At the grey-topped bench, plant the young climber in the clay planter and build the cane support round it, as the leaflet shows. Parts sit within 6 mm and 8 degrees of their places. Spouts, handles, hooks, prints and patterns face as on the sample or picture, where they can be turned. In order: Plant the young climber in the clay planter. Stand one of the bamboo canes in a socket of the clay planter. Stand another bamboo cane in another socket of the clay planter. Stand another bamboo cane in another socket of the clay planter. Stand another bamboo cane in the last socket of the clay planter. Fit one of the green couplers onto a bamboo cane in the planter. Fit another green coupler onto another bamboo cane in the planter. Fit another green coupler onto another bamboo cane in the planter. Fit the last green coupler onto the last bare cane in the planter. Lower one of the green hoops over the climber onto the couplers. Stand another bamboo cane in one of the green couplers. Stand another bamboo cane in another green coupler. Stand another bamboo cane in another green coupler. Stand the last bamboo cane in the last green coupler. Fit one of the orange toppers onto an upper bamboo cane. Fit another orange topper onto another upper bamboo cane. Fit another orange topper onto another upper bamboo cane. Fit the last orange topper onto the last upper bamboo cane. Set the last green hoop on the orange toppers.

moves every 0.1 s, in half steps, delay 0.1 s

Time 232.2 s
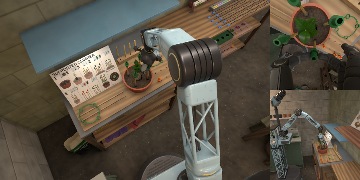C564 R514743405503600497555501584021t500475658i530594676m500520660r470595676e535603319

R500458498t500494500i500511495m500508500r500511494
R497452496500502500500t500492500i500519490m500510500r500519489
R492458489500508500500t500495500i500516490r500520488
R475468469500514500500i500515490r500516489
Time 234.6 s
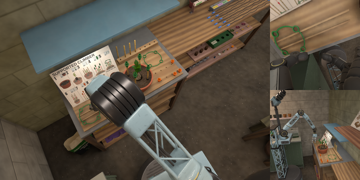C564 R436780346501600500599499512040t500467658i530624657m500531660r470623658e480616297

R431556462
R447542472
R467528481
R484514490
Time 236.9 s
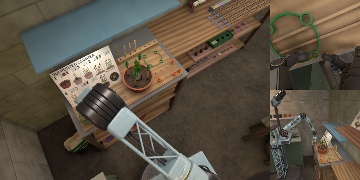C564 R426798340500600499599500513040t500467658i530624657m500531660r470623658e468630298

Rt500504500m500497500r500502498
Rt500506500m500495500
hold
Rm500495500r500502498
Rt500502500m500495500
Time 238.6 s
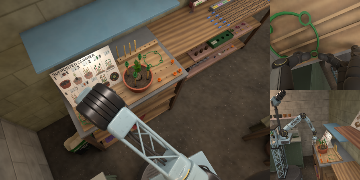C564 R426798340500600499599500513019t500476658i530615665m500519660r470613666e469630298

R502498500i500492505r500494504
R502494500i500493504r500497502
R500492500
R500488500i500494503r500498501
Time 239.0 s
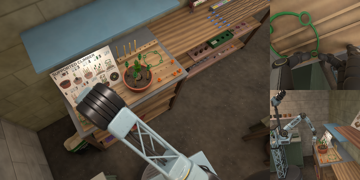C564 R426797340500600499599500513019t500476659i530605671m500518661r470607671e469629298

R500486500i500494503
R500482500i500494503r500498501
R500478500i500495502r500497501
R500474500
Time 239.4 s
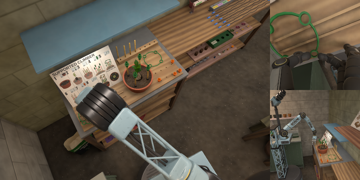C564 R426794340500600499599500513019t500476659i530599675m500518661r470605672e470626296

R500472500i500497501r500496502
R500474500r500495503
R500480500
R500488500
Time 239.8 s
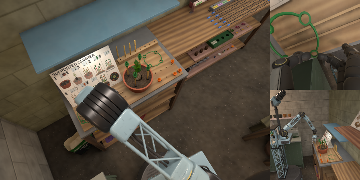C564 R426788340500600499599500513019t500476659i530595676m500518661r470599675e472623294

hold
hold
hold
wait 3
R509488505
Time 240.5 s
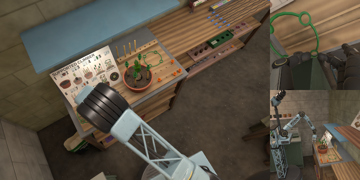C564 R426788340500600499599500513019t500476659i530595676m500518661r470598676e472622294

R518476509500498502500
R538462521
R557452532500498500500
R569444540e561454517
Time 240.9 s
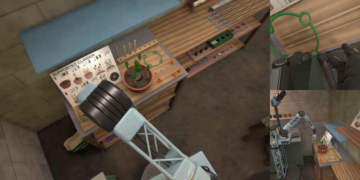C564 R431782343499600500599501513019t500476659i530595676m500518661r470598676e479616295

R575438541500498500500
R575432543500496500500
R575430543498496498500
R573430543
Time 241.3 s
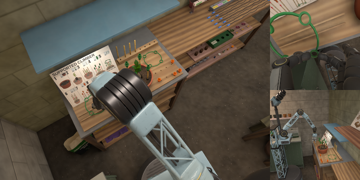C564 R447768352499600500599501516019t500476659i530595676m500518661r470598676e493605297

R573430543500498498500
R571428544500496500500
R569428544498496500500
R570430546498496498500
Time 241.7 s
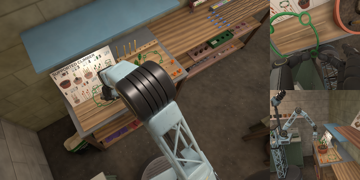C564 R463752361499600499598501518019t500476659i530595676m500518661r470598676e507596296

R570432548498496498500
R568434550498496498500
R571438556498496498500
R572448562498496498500
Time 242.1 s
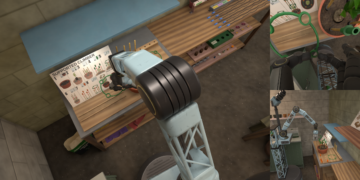C564 R478738372500600498598501521019t500476659i530595676m500518661r470598676e518592295

R575456567498496498500
R578468571496494499500e537506533
R578478575496494499500e537514541
R579490577498496498500
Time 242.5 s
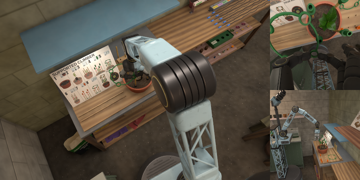C564 R495729386500600495597501525019t500476659i530595676m500518661r470598676e526593302

R574500576498496500500
R567506569498496500500
R559510558498496498500
R540514536
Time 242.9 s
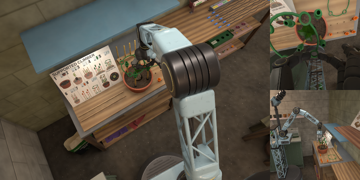C564 R510729402501600493596501528019t500476659i530595676m500518661r470598676e530598312

R519514519
R507508507
hold
hold
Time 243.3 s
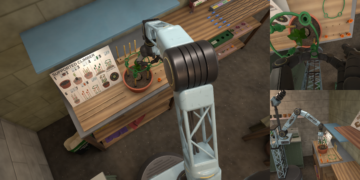C564 R514731405501600493596501529019t500476659i530595676m500518661r470598676e531600314

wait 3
R500500500
hold
hold
R500502500500498502500
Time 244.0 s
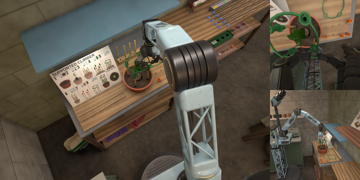C564 R514732405501600493596501529019t500476659i530595676m500518661r470598676e531600314

R498506500499498504500
R498510498497500505500
R498510498497500505500
R498510498497500507500
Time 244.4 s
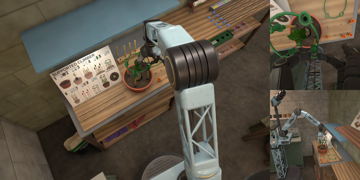C564 R514733405499600491596504529019t500476659i530595676m500518661r470598676e532601315

R498510500497500507500
R500510500
R498508500498500502500
R498504498
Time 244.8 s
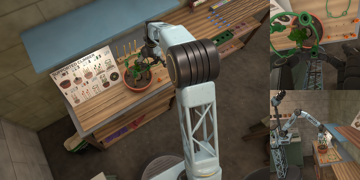C564 R513735405495599490595507529019t500476659i530595676m500518661r470598676e533602317

R500504500
R502506502
R500506502500498500500
R501504504502496500500
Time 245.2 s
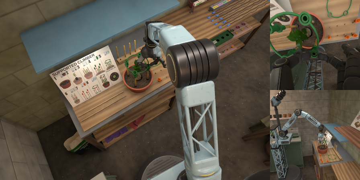C564 R513737406495599489595508530019t500476659i530595676m500518661r470598676e533603318

R501504504502494500500
R500504502
R500506502500498500500
R500506502
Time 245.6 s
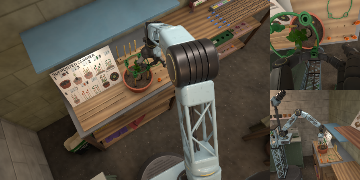C564 R513738406496599490594507532019t500476659i530595676m500518661r470598676e533603319

R500506500
R500506498502500498500
R499504496503502495500
R499504496503502491500
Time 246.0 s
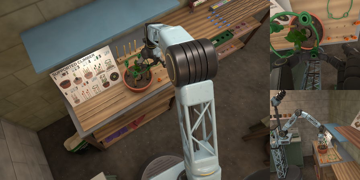C564 R514739406497600491595506532019t500476659i530595676m500518661r470598676e532604318

R499504496503504491500
R498508498503504493500
R500508498
R502510498
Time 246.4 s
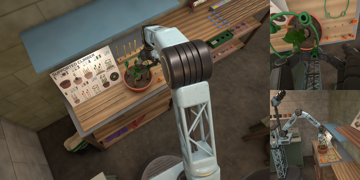C564 R513740405502600493595501530019t500476659i530595676m500518661r470598676e529604318

R502510500
R500510500
R500500500
hold
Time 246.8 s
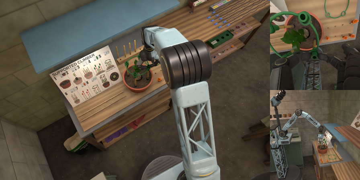C564 R513741405502600493595501530019t500476659i530595676m500518661r470598676e529604318

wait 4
R500498500t500510494m500484491
Rt500503499m500496498
R500496500t500499500m500501500
R500494500
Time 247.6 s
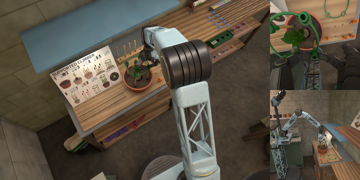C564 R513741405502600493595501530019t500475659i530595676m500518661r470598676e529604318

R500482500t500498500m500502500
R500470500i500508496m500504500r500508496
R500468500t500495499i500519490m500507499r500515491
R498474500502500500500t500494499i500520488m500508499r500514491
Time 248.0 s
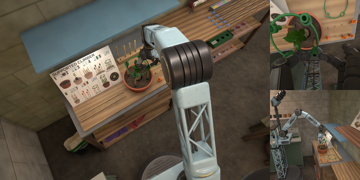C564 R513736405502600493595501530024t500474659i530599674m500521661r470602674e530602316

R490478502506502501500t500496499i500517488r500512492
R478476499511506504500i500512491r500512491
R465468497517508505500i500508493r500511491
R457466498523508507500
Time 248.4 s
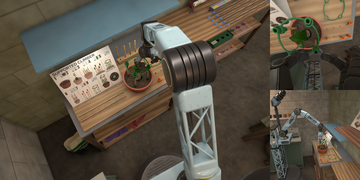C564 R510731406500600499596501527035t500469658i530622659m500528660r470619662e529597310

R457468498523508505500i500501499
R465476497517508503500i500503497r500503497
R482488501509504503500i500503497
Ri500505496r500503497
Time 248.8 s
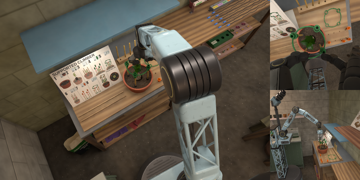C564 R502725406497599513598500522036t500469658i530620661m500528660r470622659e527593302

Ri500503497r500504496
hold
R500500498i500504496m500501501
Rt500493508i500501499m500508507
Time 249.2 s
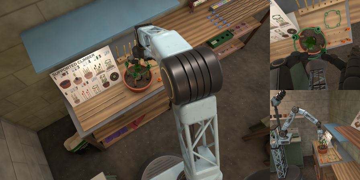C564 R502725406496599514598500522036t500469658i530619662m500528660r470622659e528593302

Rt500477517i500492505m500526517
Rt500457519i500483511m500547518
Rt500449510i500477512m500550509
Rt500466503i500485507m500533501
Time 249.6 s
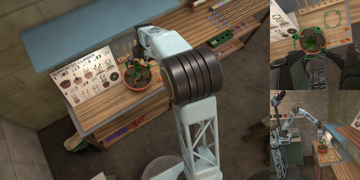C564 R502725406496599514598500522105t500438677i530603673m500567680r470622659e528593302

Rt500481499i500491503m500515498
Rt500491498m500505499
hold
R498500500502502500500t500499499i500497500m500499500r500503497
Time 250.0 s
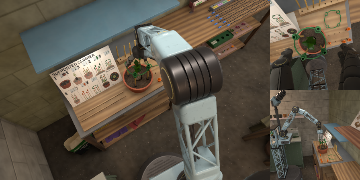C564 R502725406496599514598501522152t500410677i530591678m500590678r470622659e528593302

R489498508512506502500t500503499i500494500m500495500
R480494517523510505500t500507499i500492500m500492500
R479492523531512505500t500509499i500491499m500490499
R486494528535510505500t500510499i500490499m500490499
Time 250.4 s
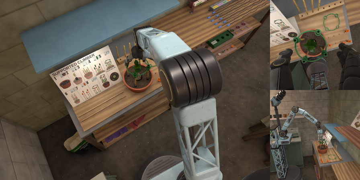C564 R499724409495597525599500517145t500415676i530583678m500583679r470621660e525591298

R493496533535508507500t500509500i500490500m500490500
R500496538537506506500t500507500i500490500m500490500
R505498544537504504500t500506500i500490500m500490500
R507500547537502504500t500506500i500489500m500489500
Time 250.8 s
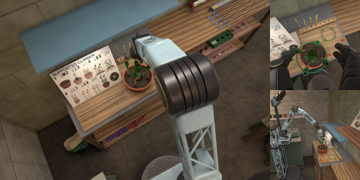C564 R498723416494589546599501512124t500424676i530572678m500572678r470621660e523590295

R512504553537498504500t500507499i500489500m500489500
R517506560537494504500t500508499i500489500m500489500
R520510564537490506500t500508499i500489500m500489500
R518514566535486507500t500509500i500489500m500489500e533528560
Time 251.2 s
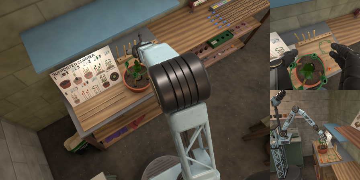C564 R501724429490571570599500515100t500433676i530556678m500556678r470621660e522594302

R520518566531482507500t500509500i500489500m500489500e537534567
R518524562529476508500t500510500i500488500m500488500e542542575
R515528560526472508500t500510500i500488500m500488500
R515532558524470509500t500510500i500488500m500488500
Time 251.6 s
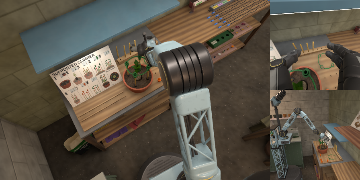C564 R504728443476554581596500529076t500443676i530543678m500542678r470621660e531602317

R513536557522470511500t500510500i500489500m500489500
R508542553518468511500t500511500i500489500m500489500
R506548550516468510500t500512500i500489500m500489500
R505554546516466512500t500512500i500495500m500495500e557590578
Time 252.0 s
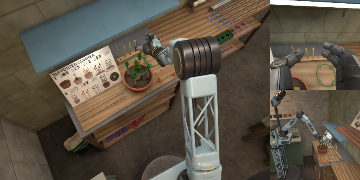C564 R506736455455541580587500549050t500455676i530529678m500529678r470621660e545617333

R499560545516466512500t500512500i500495500m500495500
R495568543514468512500t500512500
R492572538512470512500t500512500i500497500
R489574532510472511500t500503499i500497499m500496499r500503497
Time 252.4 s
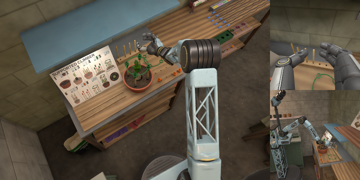C564 R504749464434529570573500568030t500469676i530523678m500523678r470621660e554639349

R490564526509478509500t500501500i500499500m500499500r500504497
R491548518507486507500t500502500
R495526509t500504499i500498499m500498499r500503497
R498510502502498502500t500512496i500491497m500491497r500498502
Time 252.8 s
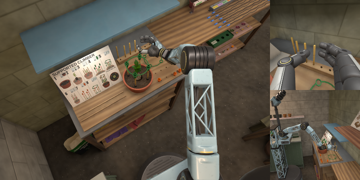C564 R502761469424521561563500578025t500473676i530521678m500521678r470624658e557655355

Rt500501500i500501500m500501500r500501499
Rt500500501i500501501m500501501r500501499
Ri500505502m500505502
Rt500499501r500503497
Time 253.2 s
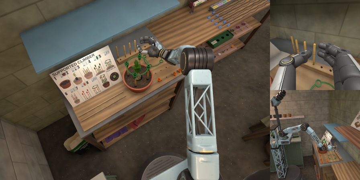C564 R502762469423520561562500578019t500476675i530520678m500520678r470622659e558656356

hold
hold
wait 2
R487502508
R476504516
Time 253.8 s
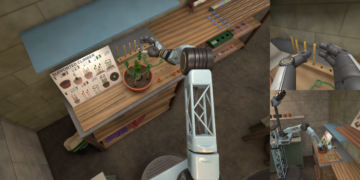C564 R501762470423520561562500578021t500476676i530521678m500521678r470622659e557656356

R469508519498498500500
R470508519
R474506518
R478504516
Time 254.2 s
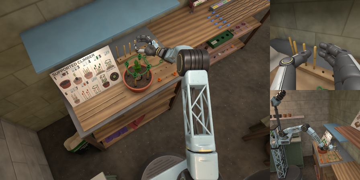C564 R494763474423521560561501579021t500476676i530521678m500521678r470622659e554661357

R487502508
hold
hold
hold
hold
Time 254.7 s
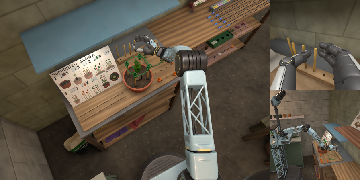C564 R493764475423521560562501579021t500476676i530521678m500521678r470622659e553662357

Rt500503500i500497500m500496500r500503498
Rt500504500i500495500m500495500
Rt500504500i500495500m500495500
Rt500504500i500495500m500495500
Rt500504500i500495500m500495500
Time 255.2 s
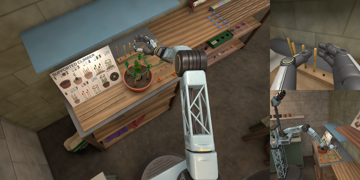C564 R493764475423521560562501579013t500480676i530517678m500516678r470624657e553662357

Rt500504500i500495500m500495500
Rt500504500i500495500m500495500
Rt500499500i500495500m500499500
Rt500501500i500498500m500498499
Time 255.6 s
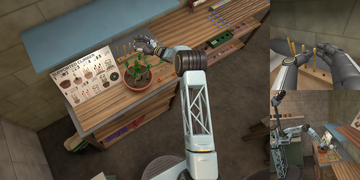C564 R493764475423521560562501579006t500483676i530511678m500513679r470625657e553662357

Rt500505498i500497498m500494497r500498502
Rt500511496i500494497m500490496r500493506
Rt500514494i500492496m500488495r500493506
R500490500r500492506
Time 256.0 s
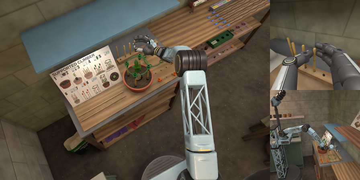C564 R493764475423521560562501579004t500485675i530506676m500512678r470621660e553662357

R500470500i500496498m500486495r500492506
R500452500r500492506
R500446498t500510496m500485494r500492505
R502450490r500492505
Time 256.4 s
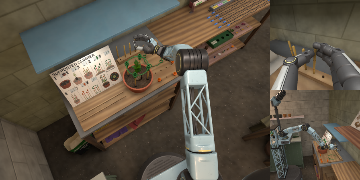C564 R493757475423521560562501579003t500487674i530501674m500513679r470611668e553655355

R509452476m500484493r500492505
R515448455502502500500r500492505
R521438438502504502500r500493504
R523428428502506502500e507408454
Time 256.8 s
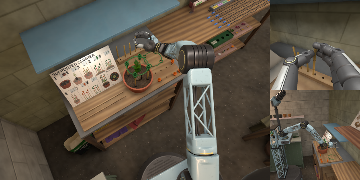C564 R495746468424520562563500578003t500487674i530501674m500513679r470601674e555641349

R525424425502508502500e506406448
R523422428505508503500e508410444
R522420430505508503500
R521416436503510504500
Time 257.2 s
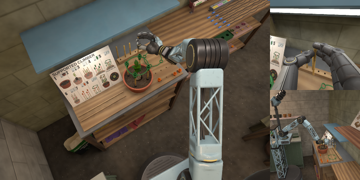C564 R501729453428517567568499573003t500487674i530501674m500513679r470598675e556621337

R515408441502514502500
R506404448502516500500
R497402454500518500500
R491408453498518498500
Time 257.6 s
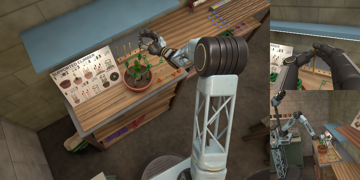C564 R504709441436515575576499565003t500487674i530501674m500513679r470598675e555602320

R484420450495516495500
R484440448495514495500
R490458449495512495500
R496478460497508496500
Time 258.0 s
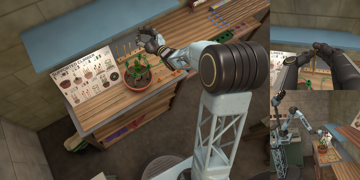C564 R501695431444519581582499557003t500487674i530501674m500513679r470598675e551591305

R498492474498504498500
R498502488500504500500
R499504496500502500500t500509497m500483492r500498500
hold
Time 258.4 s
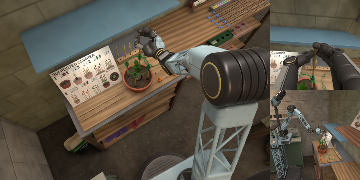C564 R501693425449521583585498553003t500487674i530501674m500513679r470598675e550586297

Rr500498501
hold
hold
hold
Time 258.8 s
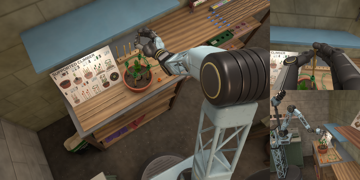C564 R501693425449521583585498553003t500486675i530501674m500513679r470595676e550586298

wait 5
R498506502
R498516502
R498524502
R498524500
